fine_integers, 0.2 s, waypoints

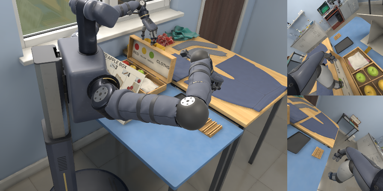R 508 -196 370, 0 0 -100, 97 24 0, 44, tips 15 18 125, 24 76 125, 6 76 125, -10 40 66, -21 39 60. L 532 487 283, 0 0 -100, -37 93 0, 70, tips 15 -5 124, 24 -89 126, 6 -89 125, -10 -40 66, -22 -39 60. Base. Camera -154 -977 1061, 34 72 -60, 92 -38 7
50802,-19554,36952,-19282,-24743,9,4356,1504,1753,12457,2389,7582,12537,646,7634,12507,-970,4020,6625,-2145,3870,5990,53182,48723,28344,5912,-30828,13,6990,1458,-455,12441,2367,-8948,12568,640,-8943,12531,-987,-4023,6582,-2154,-3894,5964,0,0,0

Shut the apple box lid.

50794,-19575,36961,-19277,-24742,9,4323,1512,1713,12481,2387,7631,12457,640,7631,12494,-970,4020,6637,-2142,3907,5925,55085,50685,29236,5913,-30850,-85,6955,1465,-463,12443,2364,-8966,12567,635,-8976,12529,-989,-4023,6584,-2110,-3908,5956,-2,0,-3
